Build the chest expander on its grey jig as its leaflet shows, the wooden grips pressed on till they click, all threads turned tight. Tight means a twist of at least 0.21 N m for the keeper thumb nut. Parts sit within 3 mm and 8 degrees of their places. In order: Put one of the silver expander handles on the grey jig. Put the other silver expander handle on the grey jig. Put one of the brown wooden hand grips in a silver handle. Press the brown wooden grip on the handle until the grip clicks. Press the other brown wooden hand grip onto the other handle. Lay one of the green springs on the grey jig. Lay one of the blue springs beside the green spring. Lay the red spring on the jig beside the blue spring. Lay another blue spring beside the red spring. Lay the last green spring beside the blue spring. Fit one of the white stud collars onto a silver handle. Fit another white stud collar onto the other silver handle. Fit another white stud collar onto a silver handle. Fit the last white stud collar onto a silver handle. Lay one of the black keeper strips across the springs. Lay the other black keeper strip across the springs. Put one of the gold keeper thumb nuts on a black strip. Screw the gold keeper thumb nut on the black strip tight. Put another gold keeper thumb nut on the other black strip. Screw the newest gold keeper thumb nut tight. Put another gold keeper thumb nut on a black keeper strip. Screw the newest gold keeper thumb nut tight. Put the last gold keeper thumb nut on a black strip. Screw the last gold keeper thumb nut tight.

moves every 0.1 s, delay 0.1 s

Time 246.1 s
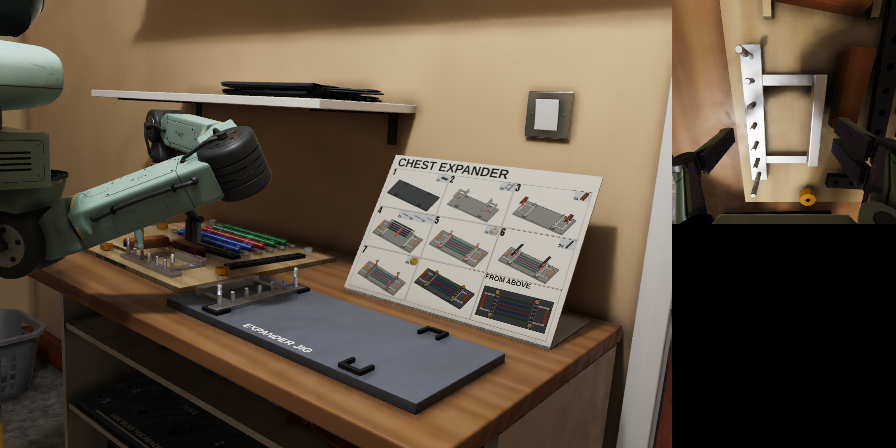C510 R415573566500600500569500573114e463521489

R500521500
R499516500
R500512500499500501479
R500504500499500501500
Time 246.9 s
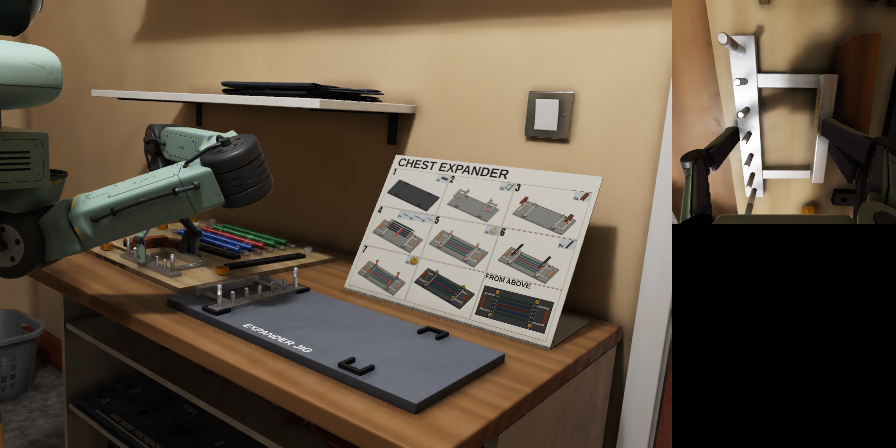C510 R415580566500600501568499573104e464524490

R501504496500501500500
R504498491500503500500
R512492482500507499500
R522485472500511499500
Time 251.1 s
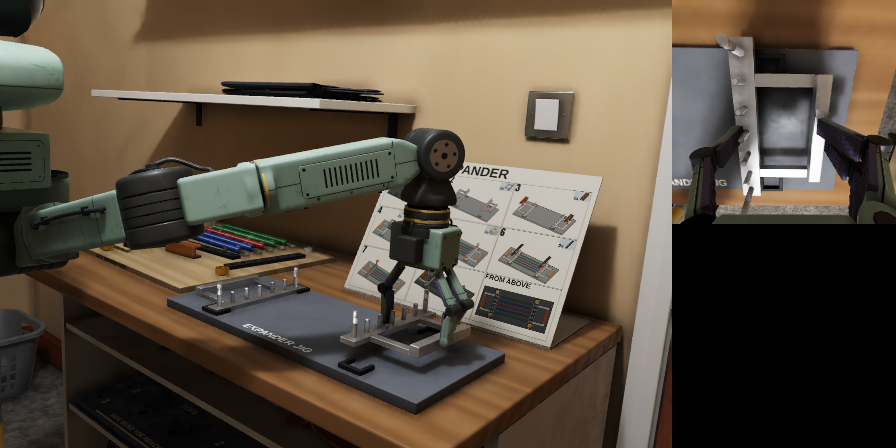C510 R535573459500600500576500435097e449531438

R502500489501500500500
R504502479501500499500
R503503481
R501503490
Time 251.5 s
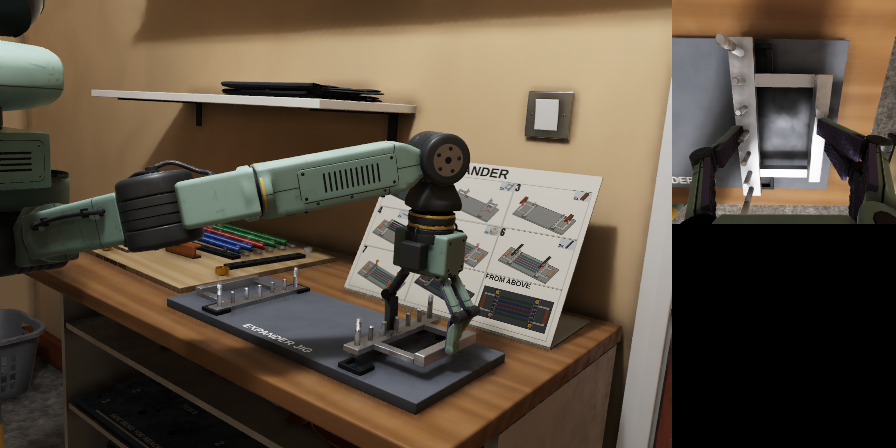C510 R536574454501600501576500434097e449532438

R500504496501500500500
R500505498
R501503500
R502500501
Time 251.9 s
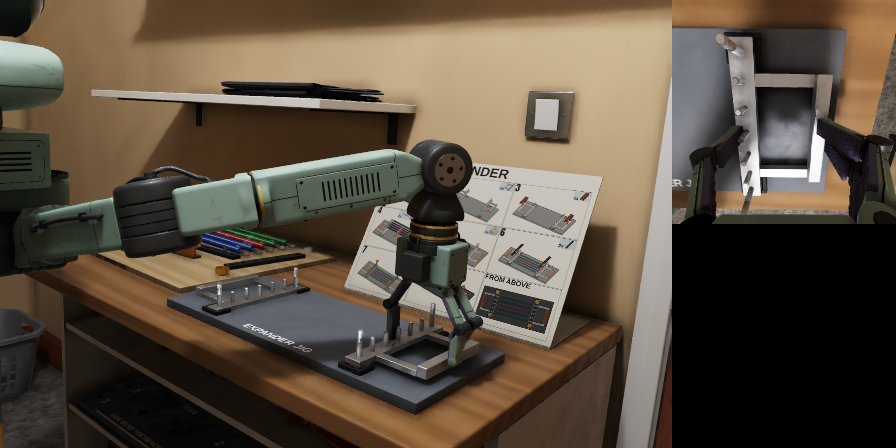C510 R536577452501600502576501434097e448533436

R500498502
R498498502
R497498501
R497498499
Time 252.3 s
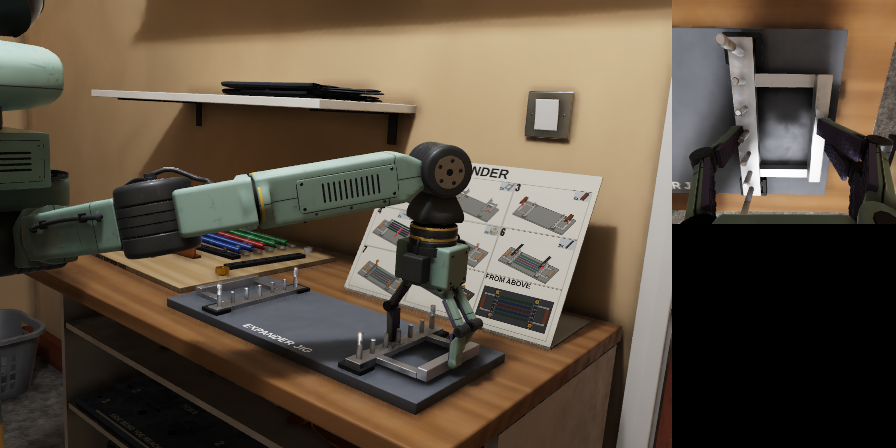C510 R537577452501600502576500434097e448534436

R498498498
R500498498
R500499499
R500500501
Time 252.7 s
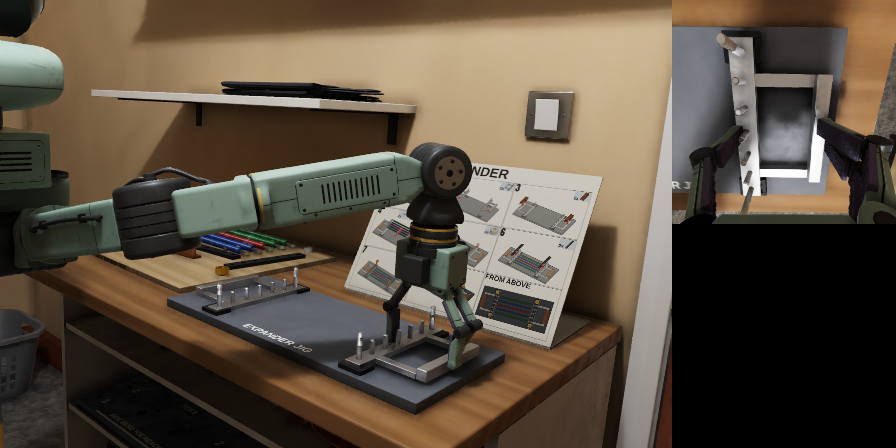C510 R537577452501600502575501434097e448534436

R499500501
hold
hold
R500500501500500500519
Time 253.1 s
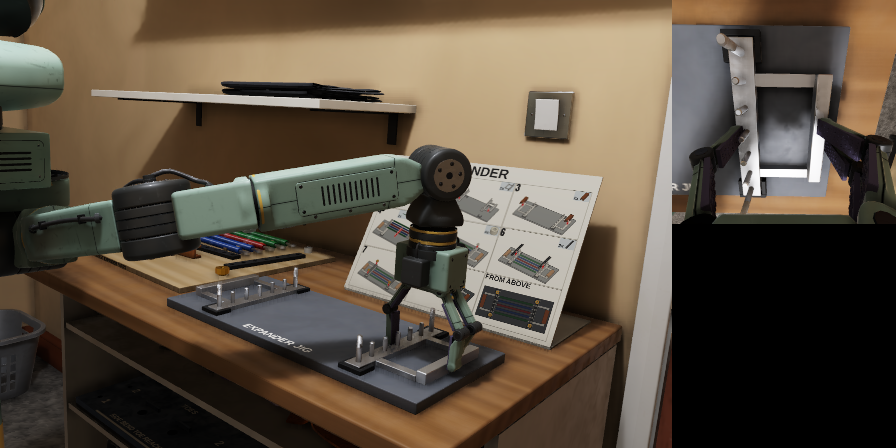C510 R536578452501600502576501434097e448534436

hold
hold
R499499500
R496495504
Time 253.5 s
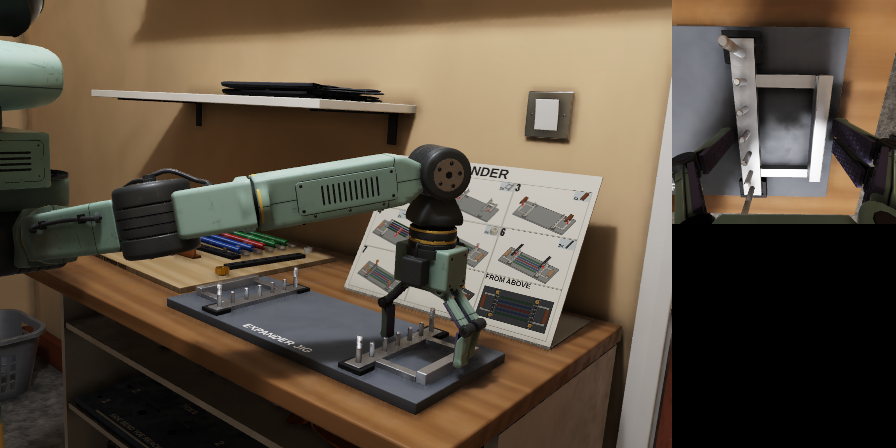C510 R536578452501600502576500435118e448534436

R491490510500501500500
R483488520
R474489529500501500500
R468489535500502500500
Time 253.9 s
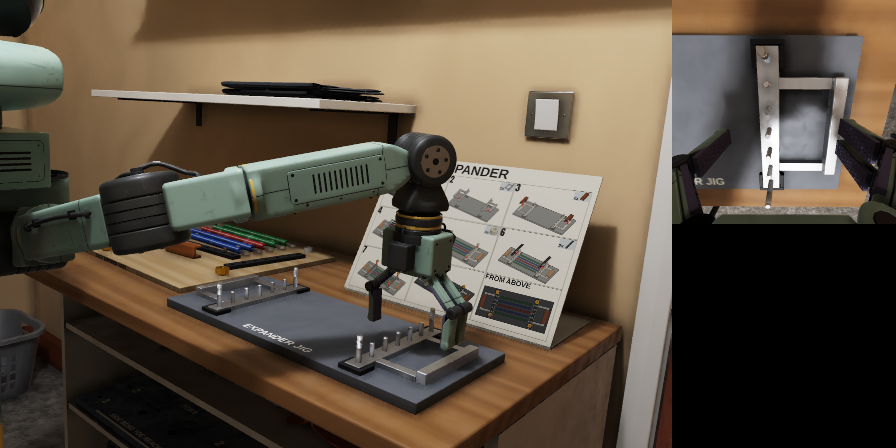C510 R531574458501600502575500434120e446532434

R465490539500502501460
R464492541500501501460
R464493542500501501460
R463494542501501501460
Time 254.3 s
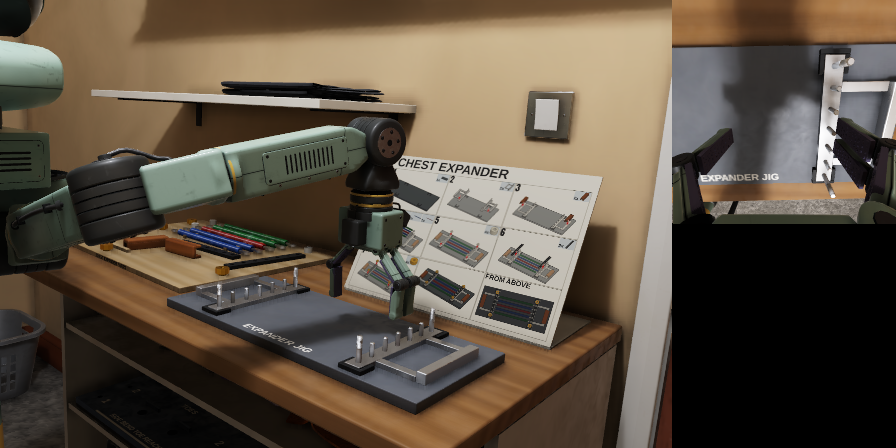C510 R515570475502600501573499432113e439528428

R463495542501502501460
R463496542501502501460
R463497542501501501460
R463497542501501501461
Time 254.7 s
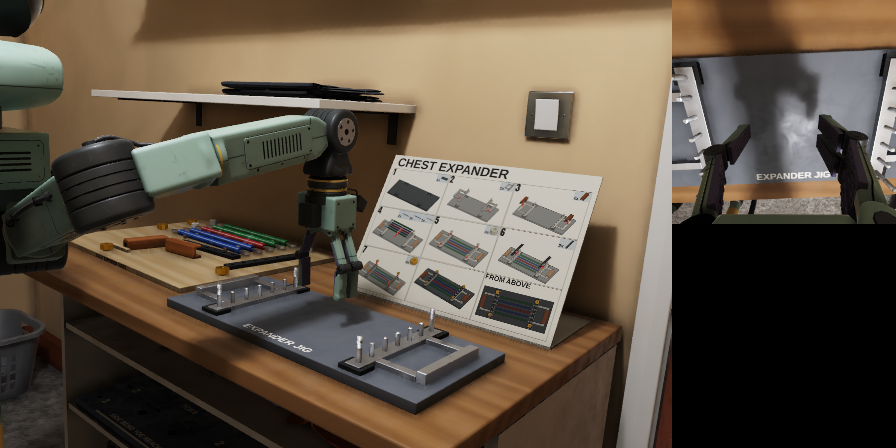C510 R498568492502600501572499430078e436524427

R464498541500502501500
R464498541e510499509
R464498542501501501500e516506511
R463499542501501501500e515500514
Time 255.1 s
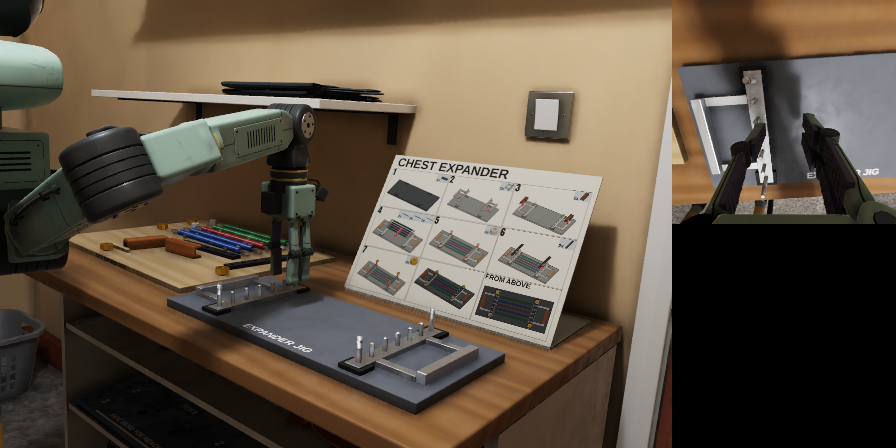C510 R481567509502600500570499429044e437521430

R463499542500501501500e514493518
R464499541500501501500e521501522
R464499542501502501500e522501525
R463499542e520496528
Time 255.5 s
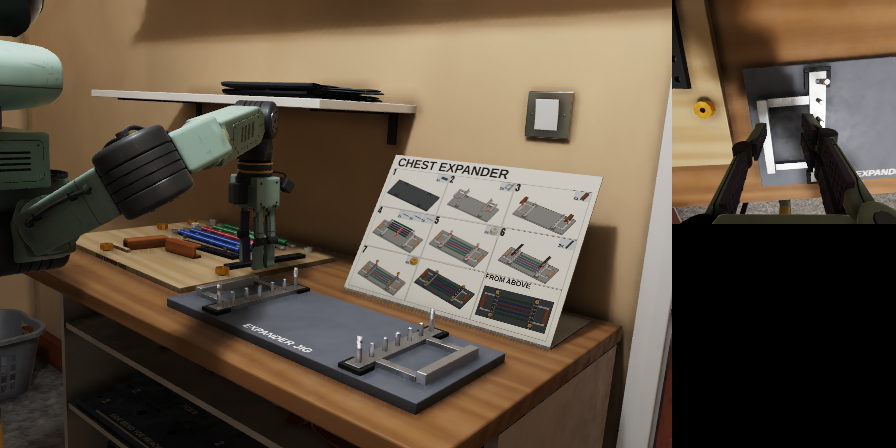C510 R465566527501600500569499428044e444520438

R464499541500501501500e523499533
R465500541500501501500e523499537
R464500541500502501500e518493539
R463499541e520498544
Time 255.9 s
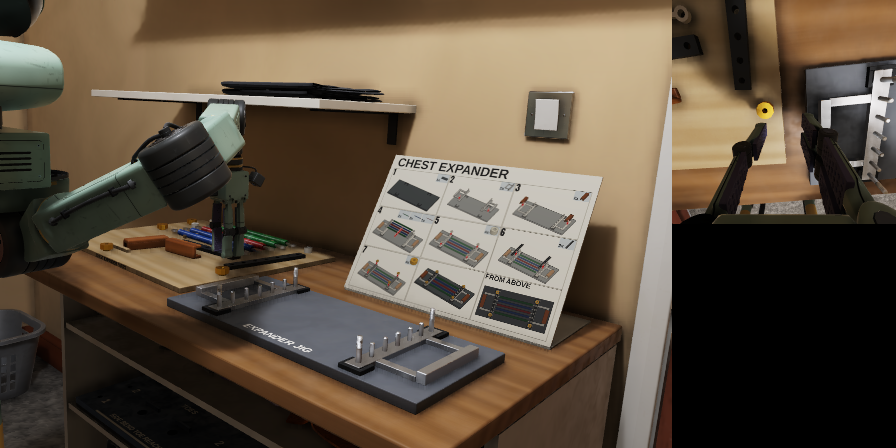C510 R448566544500600500567500426044e453519453

R464499542501501500500e520501548
R464500542501501500500e519505553
R464501541e512499553
R464501542501502501500e509501556
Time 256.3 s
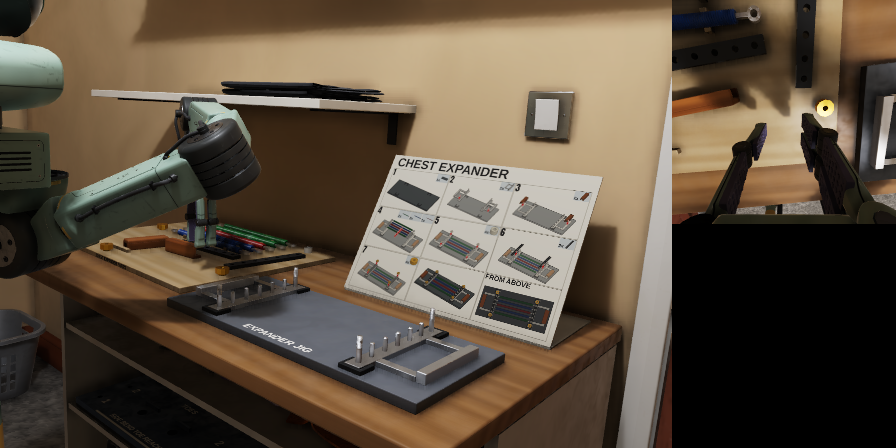C510 R431566561501600500566499425044e460518474

R464501541e506503557
R464501541500501500500e501501557
R464502541500501500500e498506559
R464502541501502500500e494506556
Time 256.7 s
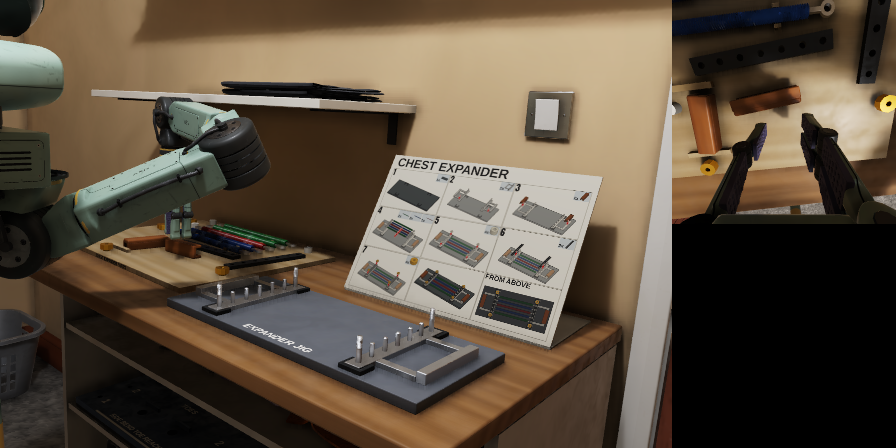C510 R415566579501600499564499423044e461518500

R464504541
R467504537501501500500
R472505532501501500500
R480507523e491509530
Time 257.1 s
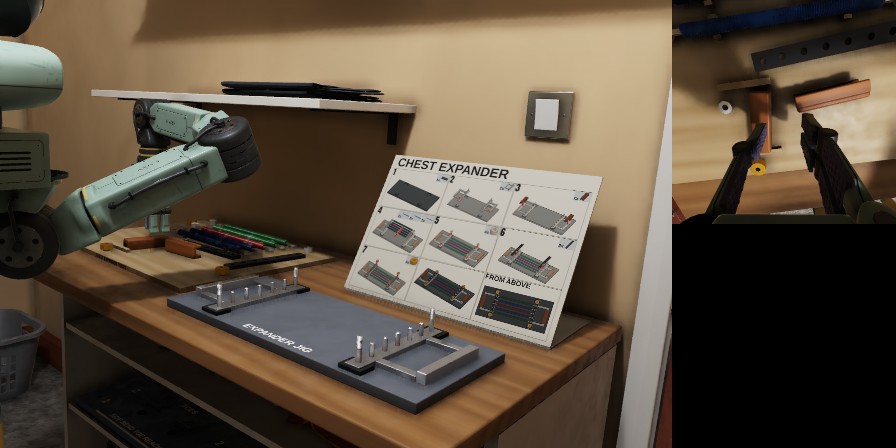C510 R398568596501600500562499422044e453518527

R489507514e499519522
R496505507501501501500e501514511
hold
R500500499500500500500
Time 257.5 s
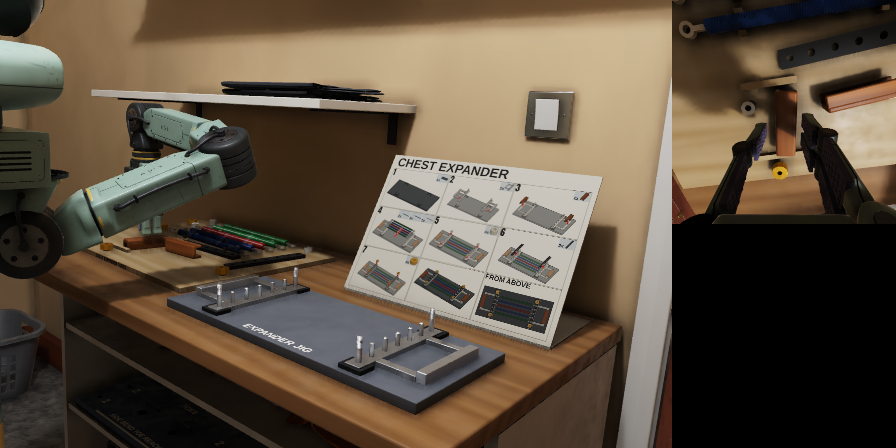C510 R394570600500600500561500421044e453523533

hold
hold
R500501498
R499504496500499500500
R499510497
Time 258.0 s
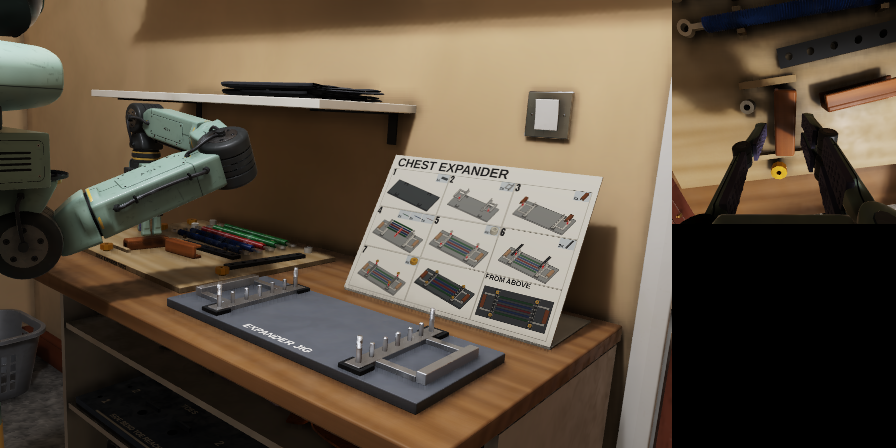C510 R394571599500600500562500421044e453523532

R499515499
R500515500
R500511500
R500505500
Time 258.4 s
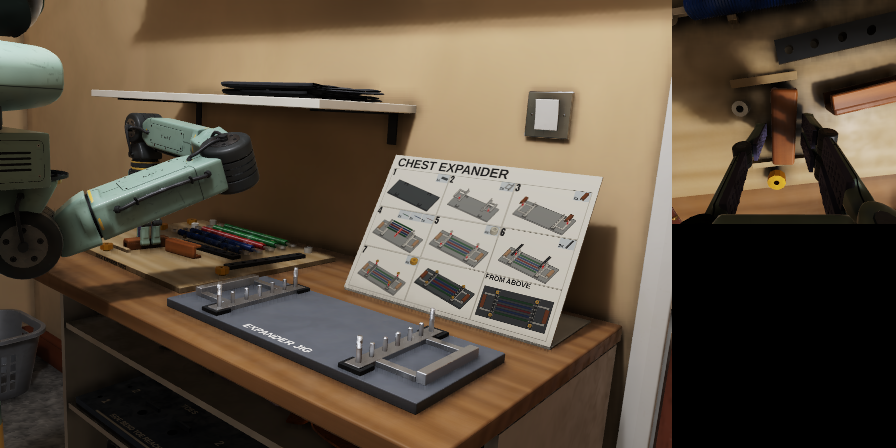C510 R394576599500600500562500422044e454525532

R500502500
hold
R500500500500500500475
hold
hold
